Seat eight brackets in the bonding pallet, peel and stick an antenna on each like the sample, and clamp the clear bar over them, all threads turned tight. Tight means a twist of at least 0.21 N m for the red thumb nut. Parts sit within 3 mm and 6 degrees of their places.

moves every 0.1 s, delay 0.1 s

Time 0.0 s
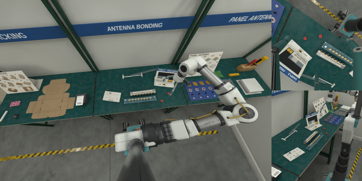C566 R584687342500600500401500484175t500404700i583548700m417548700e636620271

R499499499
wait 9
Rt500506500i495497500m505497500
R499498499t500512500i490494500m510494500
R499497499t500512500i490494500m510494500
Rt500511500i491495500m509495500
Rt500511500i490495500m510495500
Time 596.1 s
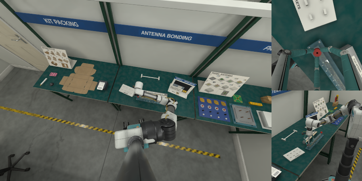C566 R509774352500600500598500520020t500484698i515509699m486508699e588717310

Rt500525490i462479480
hold
hold
hold
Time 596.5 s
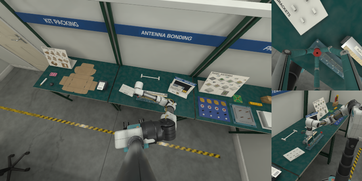C566 R509774352500600499600500501020t500484698i515509699m486508699e587720308

Rt500519493i471484487m528487488
Rt500507498i490494497m510495497
Rt500499500i501500500m499500500
Rt500499500i501501500m499501500
Rt500499500i501501500m499501500
Rt500498500i502501500m499501500
Rt500497500i503501500m498501500
Rm499501499
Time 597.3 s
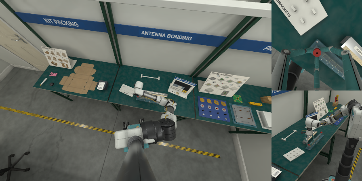C566 R509773352500600500600500501027t500481698i518510700m483510699e587720308

Rt500499500m498501500
Rt500499500i501501500m498501500
R499499499500496500500t500498501
R499499499500477500500
R499498499500455500500t500498501m499500500e513481512
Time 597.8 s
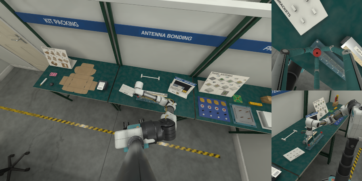C566 R509773352500600499600500503033t500478699i520512700m480512699e587720308

R500498499500437500500
R500499498500429500500
R500499498500426500500
R499499499500425500500e513474515
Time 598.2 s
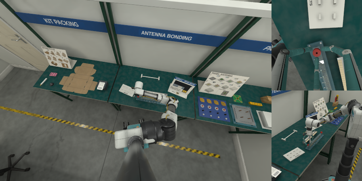C566 R509773352500600500579500562034t500476700i520512700m480512699e590714312

R499499499500424500500
R499499499500424500500
R499499499500424501500
R500499499500424501500
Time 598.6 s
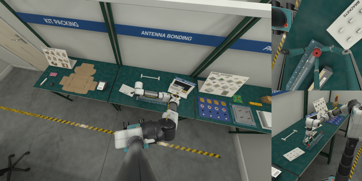C566 R509774352500600500509500600034t500476700i520512700m480512699e593707317

R500498499500424500500e508476512
R499499498500424500500
R499499499500425500500
R499499499499425500500
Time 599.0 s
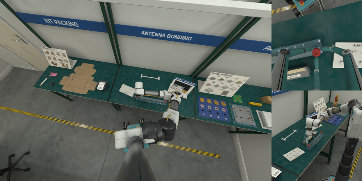C566 R509774352500600500434500575034t500476700i520512700m480512699e595700321

R499499499500424500500
R499498499500424500500
R500499499500424500500
R500499499500424500500e503479510
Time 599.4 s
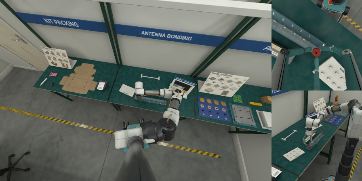C566 R509774352500600500400500503034t500476700i520512700m480512699e596694324

R500499499500424500500
R499499499500424500500
R499498499500424500500
R499498499500424500500
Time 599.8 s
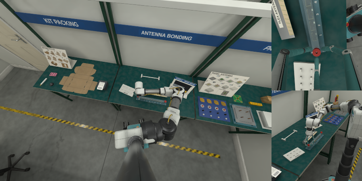C566 R509773352500600500429500429034t500476700i520512700m480512699e596688327

R500499499500424500500
R499499499500424500500
R500499499500425500500e500481507
R499499499500425500500
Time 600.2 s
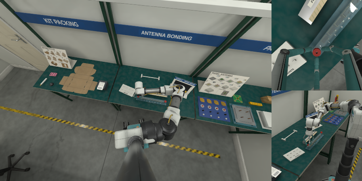C566 R509773352500600500503500400034t500476700i520512700m480512699e596683329

R499498499500424500500
R499499499500428500500
R499499499500447500500
R499499499500469500500
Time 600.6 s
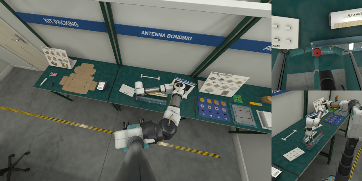C566 R509773352500600500573499432034t500476700i520512700m480512699e595678331

hold
Rt500503500i497498500m502499500
Rt500505500i495497500m504498500
Rt500505500
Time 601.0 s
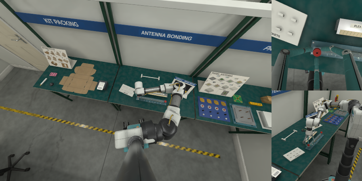C566 R509773352500600500584500446031t500478700i519511700m481511699e595676332

Rt500505500i495497500m504498500
Rt500504500i499500500m504498500
Rt500502500i497498499m501499500
Rt500511496i485491494m513492495
R500499499t500517493i477486490m521488491
R500499499500503500500t500515494i479488491m519489492
R500498499500522500500t500514495i481488492m518491493
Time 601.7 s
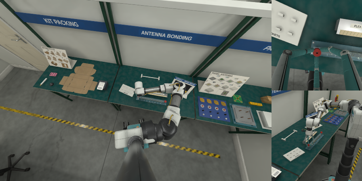C566 R509773352500600500584500446021t500484699i515509699m484508699e595676332

R500498499500545500500t500515495i479487491m521490492
R500498499500563500500t500517494i477486490m522489491
R500498499500572500500t500518493i474486489m523488490e504513493
R500498499500575500500t500517494i476487490m521488491
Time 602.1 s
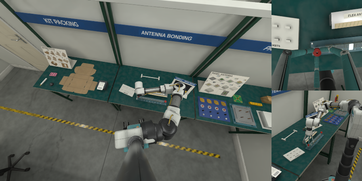C566 R509773352500600499560499420021t500484699i516508699m485509699e596679331

R500498498500576499500t500518493i474487489m522488490
R499498498500577499500t500521492i470484487m526486488
R499498498500577499500t500519493i473486488m524487490
R499498498501576500500t500522492i470484486m527486488
